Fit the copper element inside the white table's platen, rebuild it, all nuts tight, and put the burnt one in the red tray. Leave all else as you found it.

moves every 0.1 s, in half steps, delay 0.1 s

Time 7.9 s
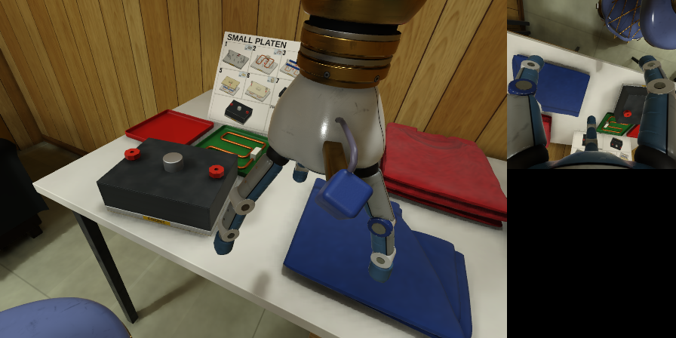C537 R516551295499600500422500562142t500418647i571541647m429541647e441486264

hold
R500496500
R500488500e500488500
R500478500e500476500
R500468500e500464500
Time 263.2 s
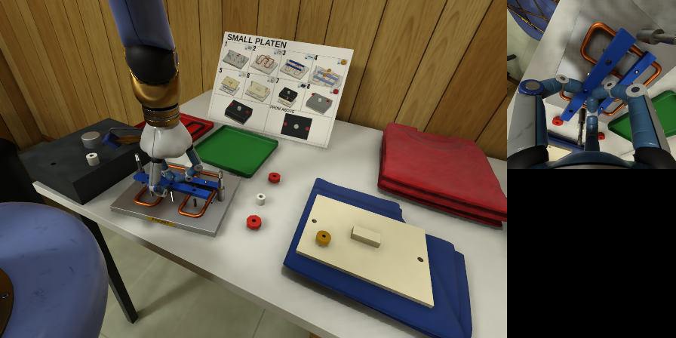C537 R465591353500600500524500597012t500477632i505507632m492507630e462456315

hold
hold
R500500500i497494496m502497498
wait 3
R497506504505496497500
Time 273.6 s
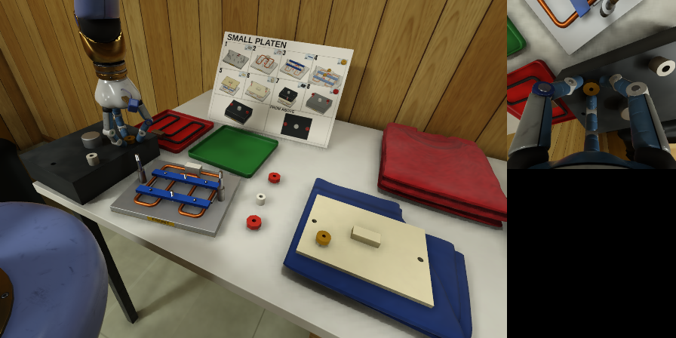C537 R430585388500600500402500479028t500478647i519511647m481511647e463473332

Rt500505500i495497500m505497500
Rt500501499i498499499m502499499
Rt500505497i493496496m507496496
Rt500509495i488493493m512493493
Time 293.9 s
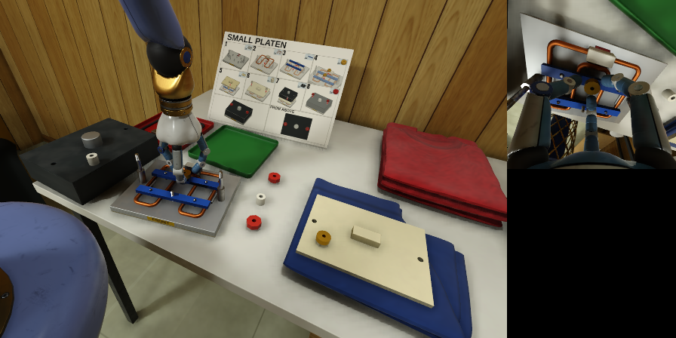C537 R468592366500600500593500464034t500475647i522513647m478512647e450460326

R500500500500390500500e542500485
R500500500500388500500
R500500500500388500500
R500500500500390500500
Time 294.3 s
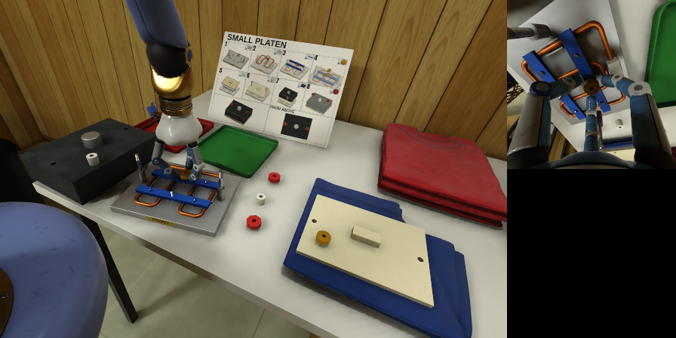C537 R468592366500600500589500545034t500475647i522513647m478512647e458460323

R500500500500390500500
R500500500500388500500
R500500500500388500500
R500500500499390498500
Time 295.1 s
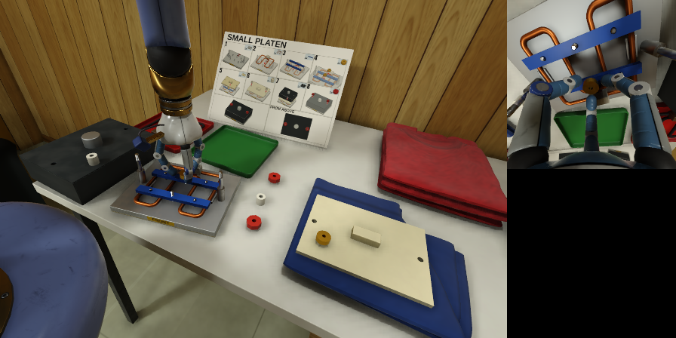C537 R468592366500600500437500578034t500475647i522513647m478512647e475465317

R500500500499390498500
R497498499500388500500
R500500500500388500500e541522483
R500500500500388500500
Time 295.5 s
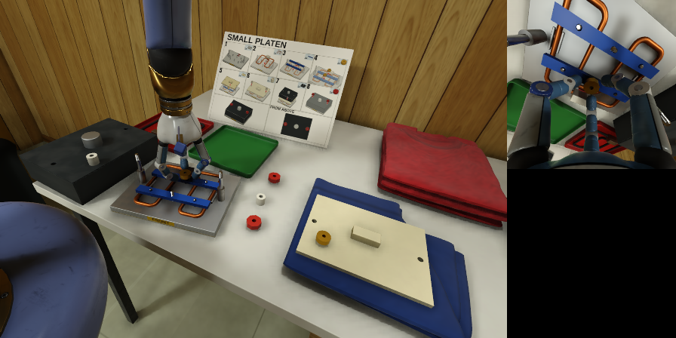C537 R467592366500600500401500516034t500475647i522513647m478512647e481467315

R500500500499390498500
R500500500499390498500
R499500498500388500500
R500502500500388500500e533530485
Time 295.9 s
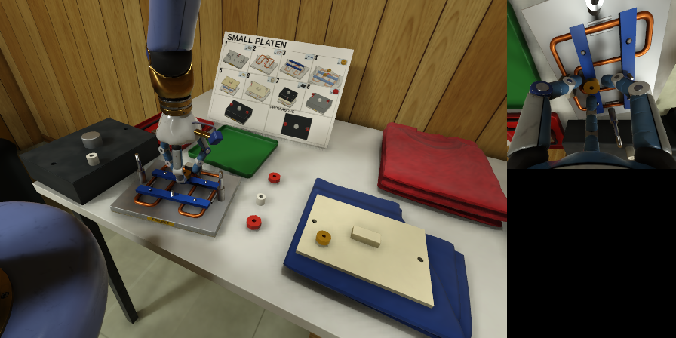C537 R467592366500600500421500438034t500475647i522513647m478512647e488472312

R500504500500388500500
R500504500499414498500
R500502500500458500500
hold
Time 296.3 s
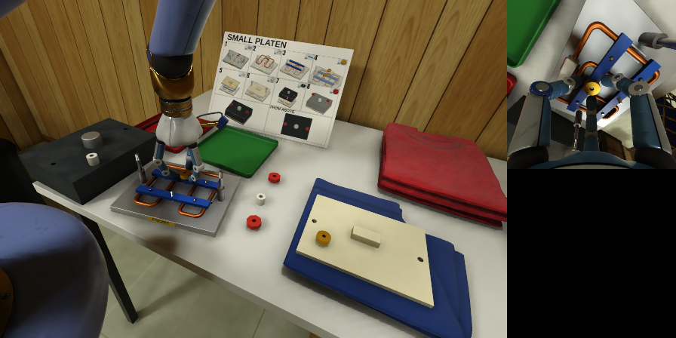C537 R468593366500600500487500401034t500475647i522513647m478512647e494478310

R499500498500500500500
hold
R500498500
hold
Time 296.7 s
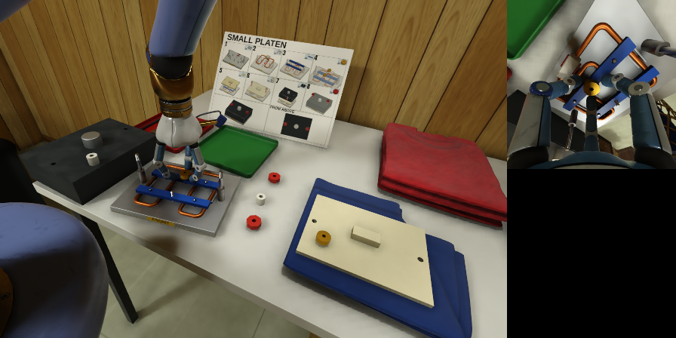C537 R467593366500600500492500400034t500475647i522513647m478512647e494478309

Rt500505500i496497500m504498500
hold
Rt500505500i496498500m504498500
Rt500505500i495498500m505497500
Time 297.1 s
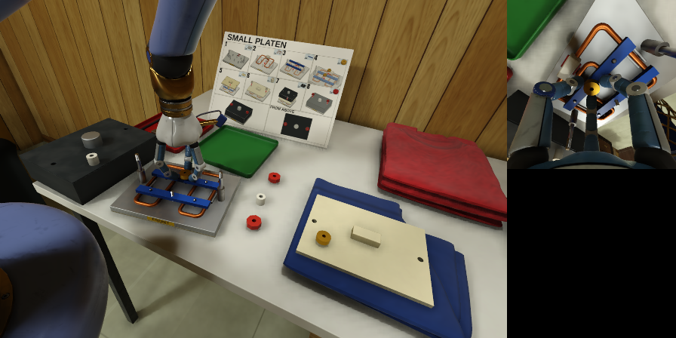C537 R467593366500600500491500400027t500479647i519511647m481511647e494478309

Rt500505500i495498500
Rt500501500i495497500m505497500
Rt500504498i496497498m504498498
Rt500510495i489493493m511493493
Rt500516492i483490489m518490489
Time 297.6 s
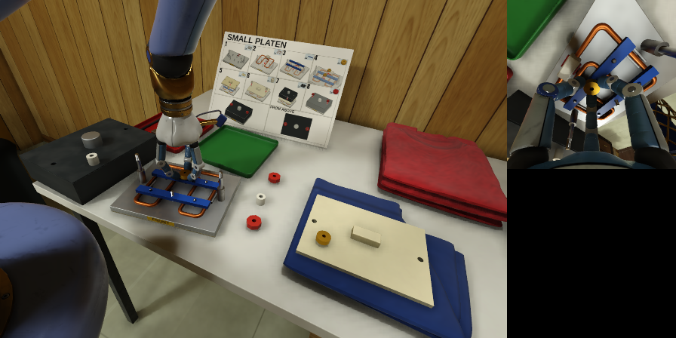C537 R467593366500600500491500400022t500481647i516509648m484509647e494478309

Rt500516492i481490489m519489489
R500500500500526500500m518490489
R500500500500572500500
R501498497500604500500e480478508
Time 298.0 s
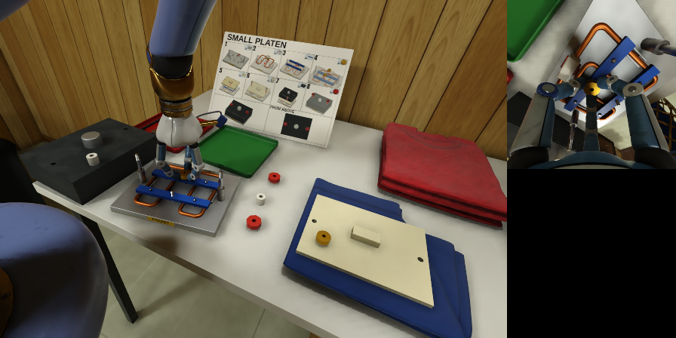C537 R467593366500600500484500401019t500482646i516509646m485509646e494477310

R501498497501614502500
R501500497501616502500
R501498497500618500500
R499498498500616500500
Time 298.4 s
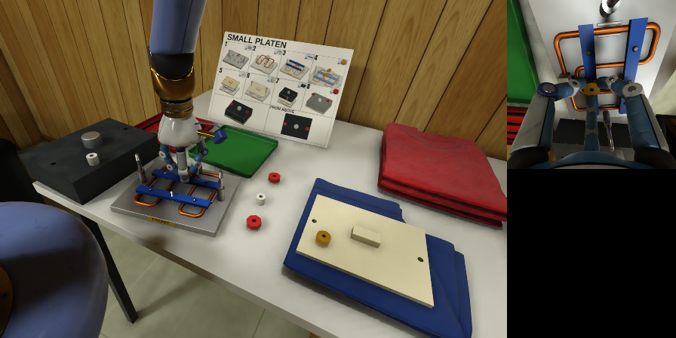C537 R468593366500600500417500444019t500482646i515508646m485509646e489473312

R499498498500616500500
R499498498501616502500
R499498498501616502500
R499498498500616500500i482492490m517488489e466484513
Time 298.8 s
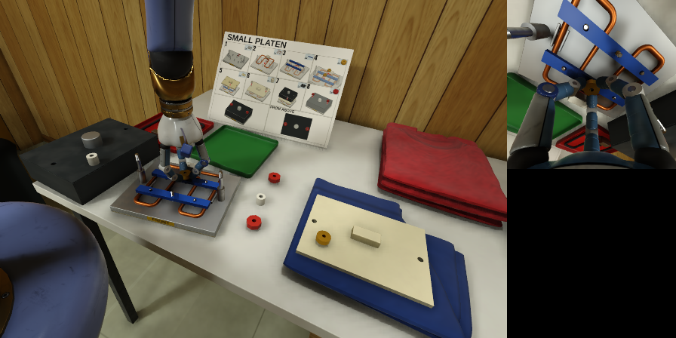C537 R468593366500600500404500527019t500483646i515508646m485509646e480467315

R498498496500616500500
R498498496501616502500
R497498499501616502500
R497498499498616501500i482492490m518487489
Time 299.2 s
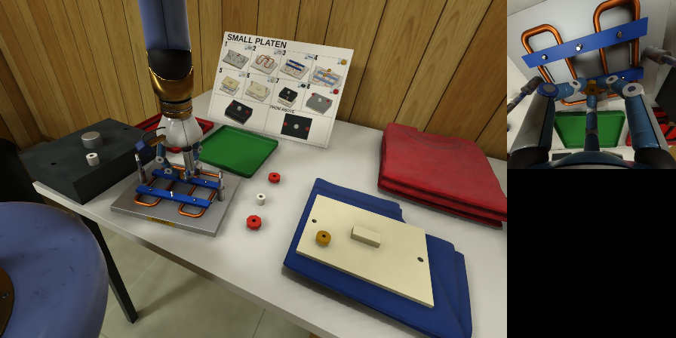C537 R468593366500600500459500591019t500483646i515508646m484510646e473464318

R497498499500616500500
R497498499500616500500
R497498499501616502500
R500500500501616502500
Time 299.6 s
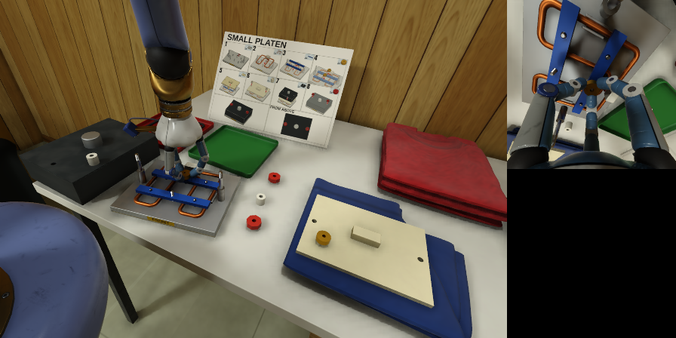C537 R467593366500600500543500590019t500483646i515509646m484510646e464462322

R500498500500616500500
R500498500500614500500
R500500500500614500500
R499500498500616500500e469500509
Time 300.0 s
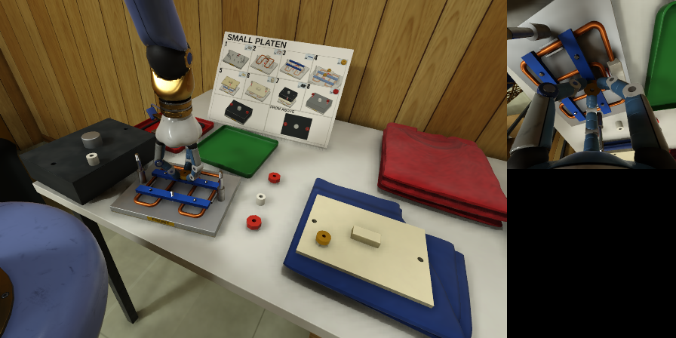C537 R468593366500600500597500526019t500483646i515509646m484509646e456461325

R499498498500616500500
R499498498501616502500
R500500500500616500500t500513494i480492489
R499500498500616500500
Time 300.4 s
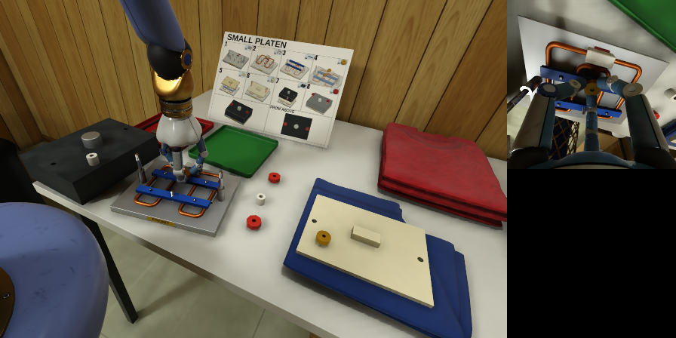C537 R468593366500600500582500443019t500483646i515509646m485510646e449461327

R499500498500616500500
R501500497498614501500
R499500498498614501500
R499500498500590500500
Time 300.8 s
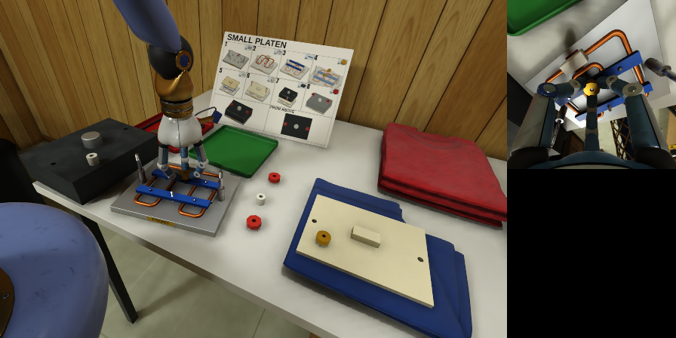C537 R468593366500600500510500400019t500483646i516508646m485510646e440463330

R499500498500544500500t500514493i479494489m516486489
R499500498500512500500
Ri478497489m515484489
hold
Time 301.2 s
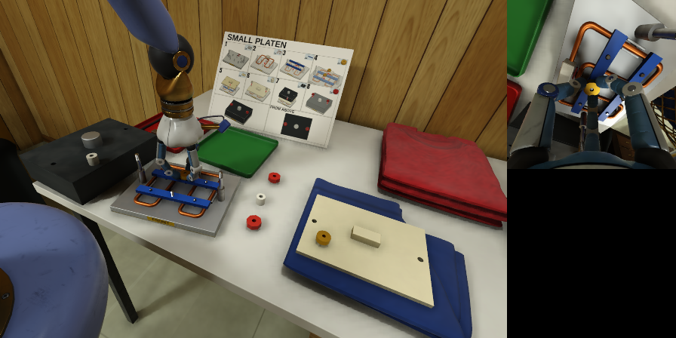C537 R468593366500600500469500405018t500483646i516506646m486510646e436464331

hold
Rt500507497i489497495m508492495
Rt500501500i500499500m501500500
Rt500499500i501500500m499501500
Rt500499500i501501500m499501500
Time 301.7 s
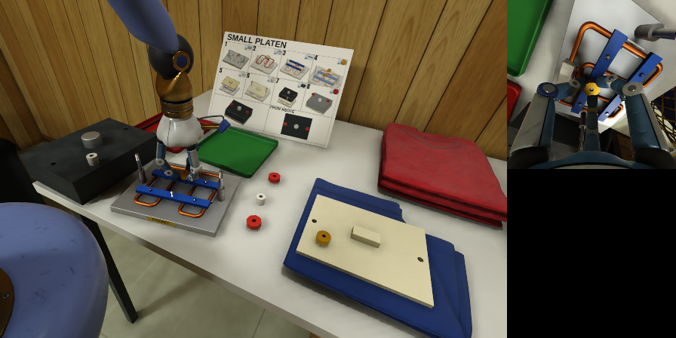C537 R468593366500600500469500405020t500482647i517506646m486510646e436464331

Rt500498500i501502500m498501500
Rt500498500i502502500m497501500
Rt500494499i504505500m495502500
Rm495501500
Rt500497500i502504500
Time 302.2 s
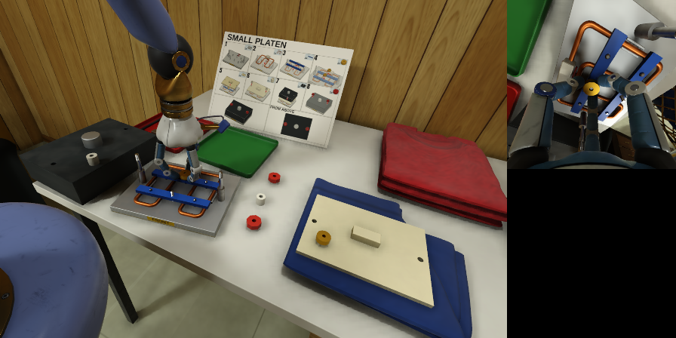C537 R468593366500600500469500405027t500478647i520509646m482512646e436464331

hold
Rm499500500
hold
R500498500500476500500
R500496500500432500500
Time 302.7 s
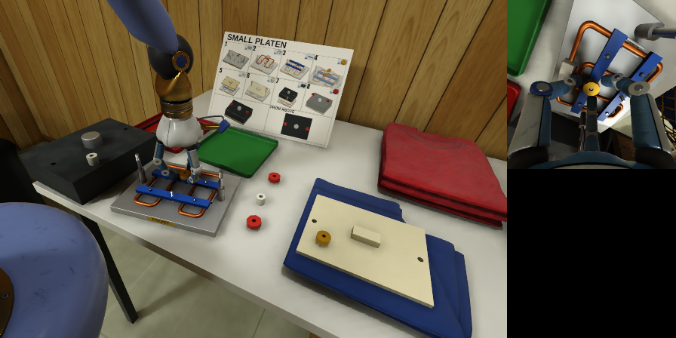C537 R468593366500600500469500405034t500475647i522512646m479513646e436464331

R500494500500400500500
R500496500500390500500e540488486
R500498500500390500500
R501498502500390500500
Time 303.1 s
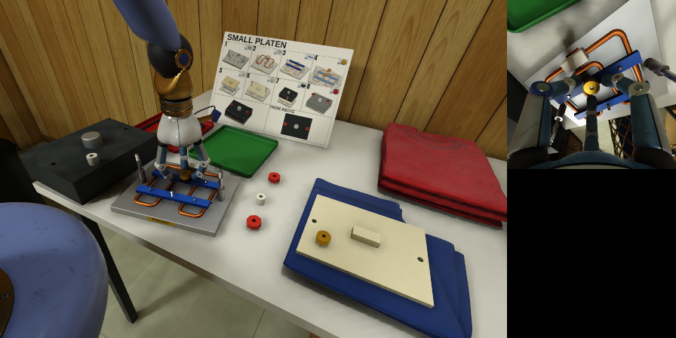C537 R468593366500600500532500405034t500475647i522512646m479513646e442462329

R501498502502390499500
R500500500502390499500
R499502498500390500500
R500502500500390500500
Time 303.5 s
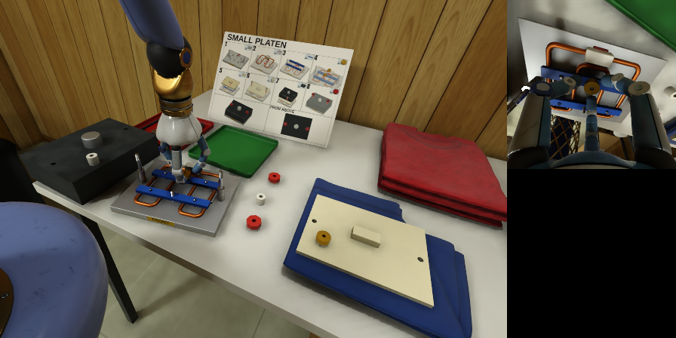C537 R468593366500600500592500460034t500475647i522512646m479513646e449461326

R502502499500414500500
R500502500500458500500
hold
R500500500
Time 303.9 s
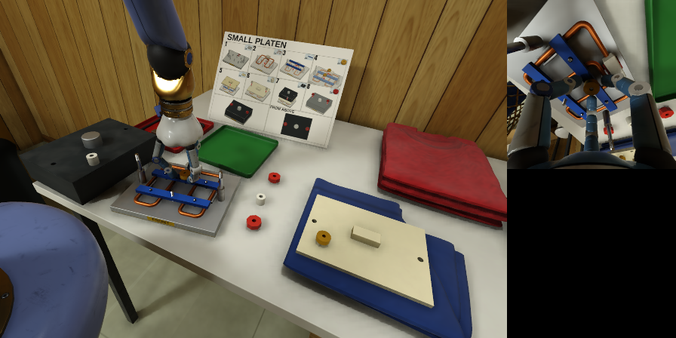C537 R468593366500600500598500519034t500475647i522512646m479513646e455461325

hold
hold
hold
Rt500505500i496498500m504497500
hold
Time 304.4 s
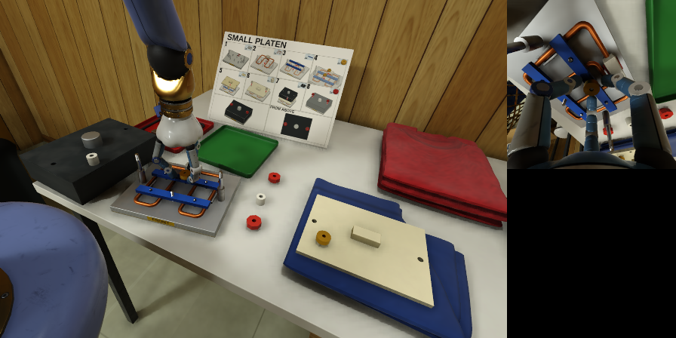C537 R468593366500600500598500518034t500475647i522512646m479513646e455461325

Rt500505500i496498500
Rt500505500i496498500m504497500
Rt500505500i496498500m504498500
Rt500501500i496498500m501500500
